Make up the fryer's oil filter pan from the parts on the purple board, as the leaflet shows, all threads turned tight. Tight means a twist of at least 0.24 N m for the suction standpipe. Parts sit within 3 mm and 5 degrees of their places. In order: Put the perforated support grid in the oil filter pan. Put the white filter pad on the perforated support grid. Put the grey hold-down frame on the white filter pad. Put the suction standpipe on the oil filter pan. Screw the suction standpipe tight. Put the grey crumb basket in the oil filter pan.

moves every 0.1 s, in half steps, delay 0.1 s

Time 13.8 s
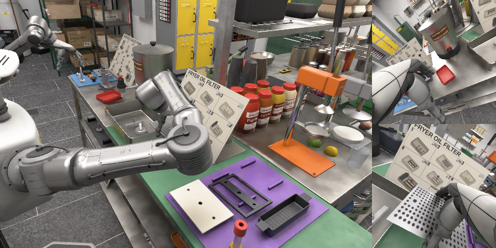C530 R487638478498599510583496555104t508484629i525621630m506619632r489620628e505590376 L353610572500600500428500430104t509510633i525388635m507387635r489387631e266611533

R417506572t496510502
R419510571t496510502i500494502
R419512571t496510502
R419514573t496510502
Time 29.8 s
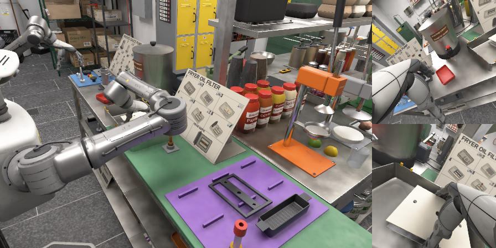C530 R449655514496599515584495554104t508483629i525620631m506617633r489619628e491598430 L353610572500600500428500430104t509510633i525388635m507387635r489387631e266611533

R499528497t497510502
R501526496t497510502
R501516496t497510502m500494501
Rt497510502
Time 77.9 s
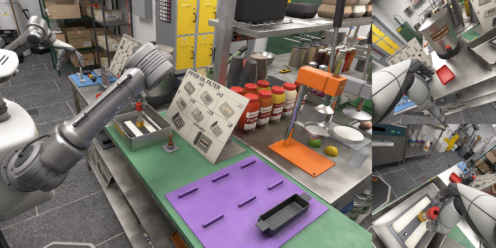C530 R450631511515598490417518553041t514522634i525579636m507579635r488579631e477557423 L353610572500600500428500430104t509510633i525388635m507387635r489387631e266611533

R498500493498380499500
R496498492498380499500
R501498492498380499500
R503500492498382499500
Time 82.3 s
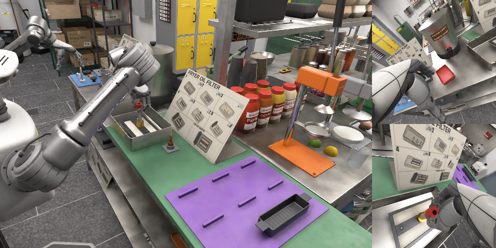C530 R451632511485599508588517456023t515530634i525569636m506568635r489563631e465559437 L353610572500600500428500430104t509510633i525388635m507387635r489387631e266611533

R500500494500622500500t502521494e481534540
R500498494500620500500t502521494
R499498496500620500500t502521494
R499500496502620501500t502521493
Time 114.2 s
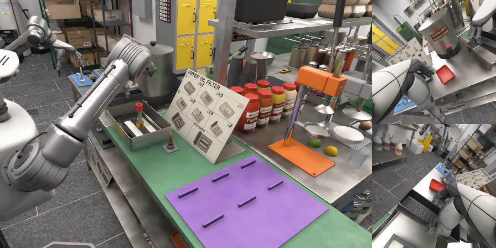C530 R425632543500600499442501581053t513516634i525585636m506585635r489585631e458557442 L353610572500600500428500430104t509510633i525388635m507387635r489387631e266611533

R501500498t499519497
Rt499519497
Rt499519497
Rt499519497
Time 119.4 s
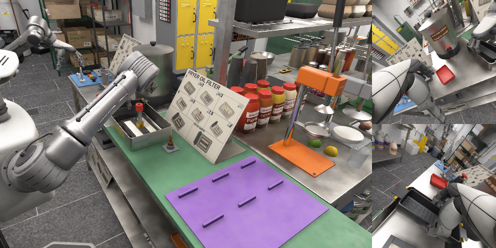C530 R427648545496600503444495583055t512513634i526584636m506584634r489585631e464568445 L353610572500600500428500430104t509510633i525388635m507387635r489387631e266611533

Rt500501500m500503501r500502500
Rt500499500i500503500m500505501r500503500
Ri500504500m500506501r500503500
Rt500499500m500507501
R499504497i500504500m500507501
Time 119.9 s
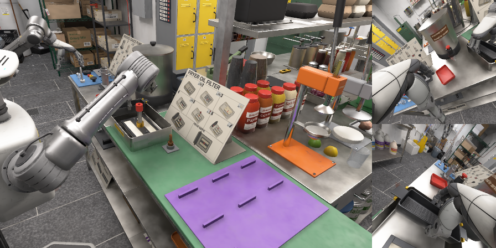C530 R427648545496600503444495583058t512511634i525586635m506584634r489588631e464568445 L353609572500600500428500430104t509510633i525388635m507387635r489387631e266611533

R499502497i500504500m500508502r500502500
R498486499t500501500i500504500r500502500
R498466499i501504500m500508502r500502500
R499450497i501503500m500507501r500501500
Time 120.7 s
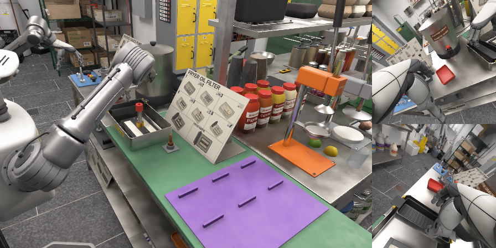C530 R426634543496600503444496583062t512512634i525590635m506590635r489590631e461560442 L353609572500600500428500430104t509510633i525388635m507387635r489387631e266611533

R497438456r499500500
R497448461
R498464470
R500482483
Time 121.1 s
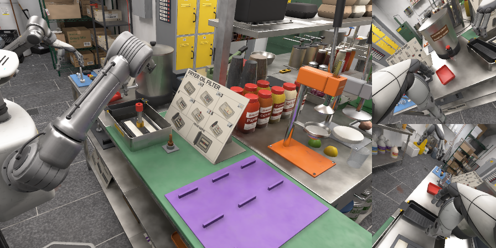C530 R426622536497600503444495583061t512512634i525590635m506589635r489590631e461551433 L353609572500600500428500430104t509510633i525388635m507387635r489387631e266611533

hold
hold
hold
R488512498t500498500i500502500m500502500r500502500
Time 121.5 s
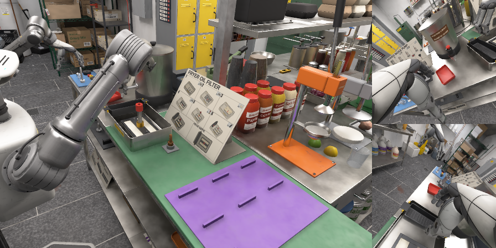C530 R426621535496600503444496583061t512512634i525590635m506589635r488590631e461549432 L353610572500600500428500430104t509510633i525388635m507387635r489387631e266611533

R475528499t499495500i500505500m500505500r500506500
R467538503t499492500i500508500m500509500r500509500
R466540505t498490500i500510500m500511500r500511500
R465540502t498489500i500511500m500511500r500511500
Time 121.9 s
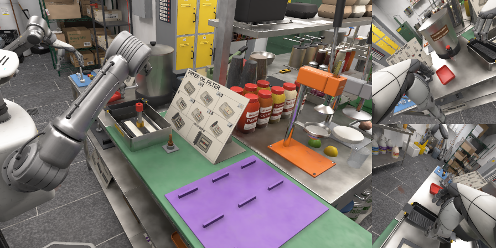C530 R421627536496600502444496583073t511507634i525596636m506596635r488597632e459551434 L353610572500600500428500430104t509510633i525388635m507387635r489387631e266611533

R466540500t499491500i500509500m500508500r500508500
R468538501m500505500
R470538502
R478534501
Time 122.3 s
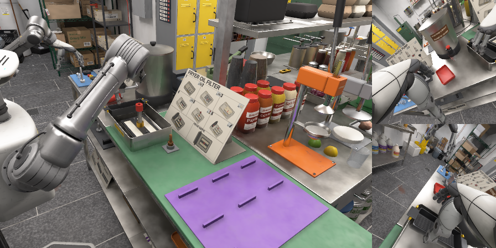C530 R414636537496600502444496583094t510496634i525606636m506606635r488606632e457554439 L353610572500600500428500430104t509510633i525388635m507387635r489387631e266611533

R490528498
R497526497
R499526496
R499526496
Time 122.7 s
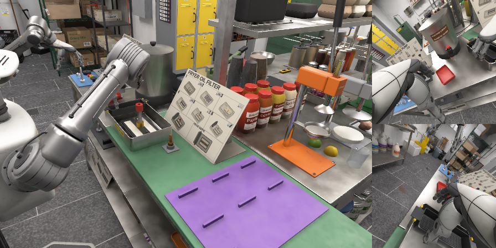C530 R411643537496600502444496583094t510496634i525607636m506606635r488606632e457557442 L353610572500600500428500430104t509510633i525388635m507387635r489387631e266611533

R499524497
R499514497
hold
hold
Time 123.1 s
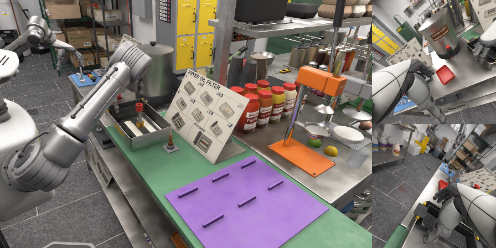C530 R411647537496600502444496583094t510496634i525607636m506606635r488606632e458560444 L353610572500600500428500430104t509510633i525388635m507387635r489387631e266611533

R501498496
hold
hold
R503498499
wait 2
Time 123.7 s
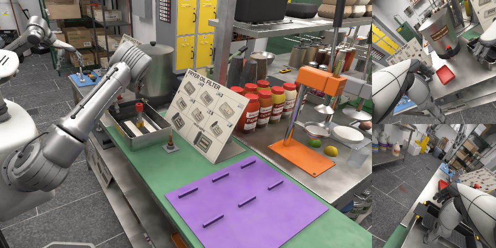C530 R412647537496600502444496583094t510496634i525607636m506606635r488606632e458560443 L353610572500600500428500430104t509510633i525388635m507387635r489387631e266611533

R499498496
hold
R498498499
R494498504
R494498506
R494498504
R496500501
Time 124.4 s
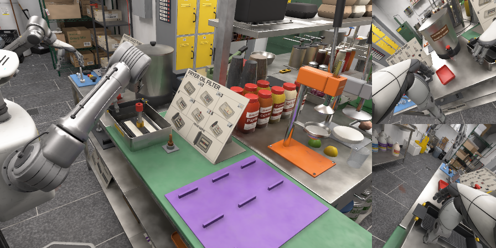C530 R411647538496600502444496583094t510496634i525607636m506606635r488606632e458560444 L353610572500600500428500430104t509510633i525388635m507387635r489387631e266611533

R496500499
R496500499
hold
hold
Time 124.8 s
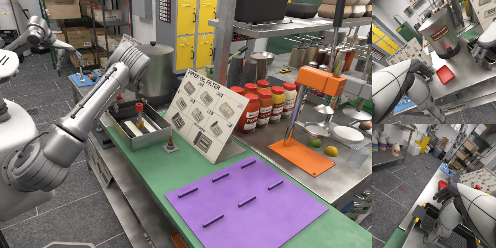C530 R410648539496600502444496583094t510496634i525607636m506606635r488606632e457561445 L353610572500600500428500430104t509510633i525388635m507387635r489387631e266611533

R499498497
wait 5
R499498497
hold
hold
hold
R503496492
R504492489
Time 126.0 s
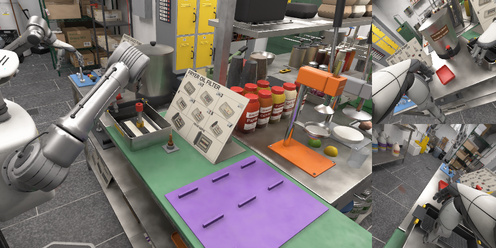C530 R410648539496600502444496583094t510496634i525607636m506606635r488606632e457561445 L353610572500600500428500430104t509510633i525388635m507387635r489387631e266611533

R503472491
R500450494
R499432491
R499422485
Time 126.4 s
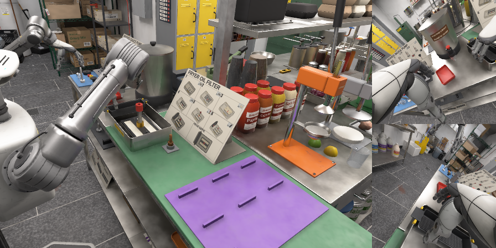C530 R410641538496600503444496583094t510496634i525607636m506606635r488606632e456557443 L353610572500600500428500430104t509510633i525388635m507387635r489387631e266611533

R500414470
R498412459
R498422459
R498442470
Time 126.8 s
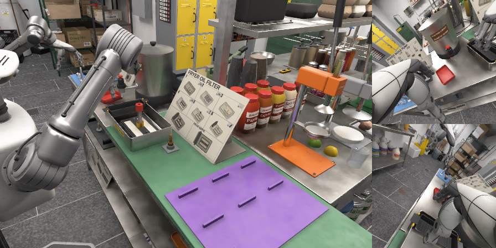C530 R410623532496600503444495583094t510496634i525607636m506606635r488606632e454546434 L353610572500600500428500430104t509510633i525388635m507387635r489387631e266611533

R500470483
hold
hold
hold
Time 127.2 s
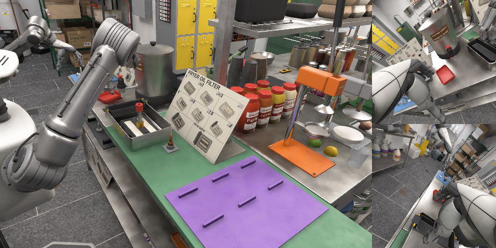C530 R410618529496600503444496583094t510496634i525607636m506606635r488606632e453542429 L353610572500600500428500430104t509510633i525388635m507387635r489387631e266611533

hold
hold
hold
hold
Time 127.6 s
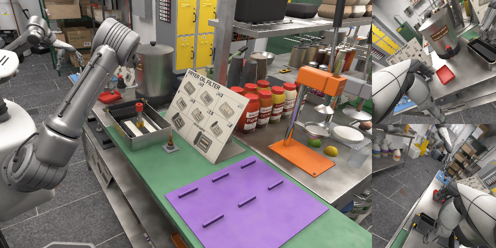C530 R410618529496600502444496583094t510496634i525607636m506606635r488606632e453542429 L353610572500600500428500430104t509510633i525388635m507387635r489387631e266611533

hold
hold
hold
hold
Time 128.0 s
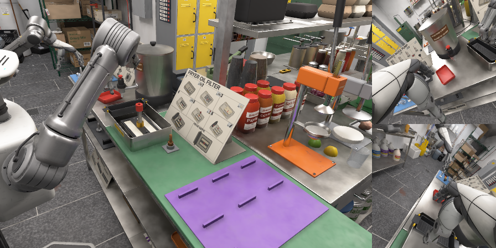C530 R410618529496600502444496583094t510496634i525607636m506606635r488606632e453542429 L353610572500600500428500430104t509510633i525388635m507387635r489387631e266611533

hold
hold
hold
hold
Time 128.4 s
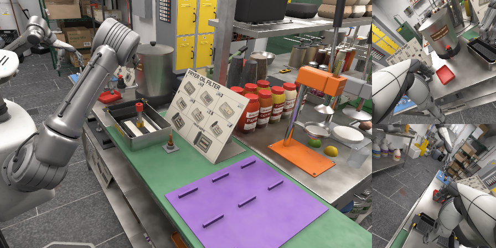C530 R410618529496600502444496583094t510496634i525607636m506606635r488606632e453542429 L353610572500600500428500430104t509510633i525388635m507387635r489387631e266611533

done
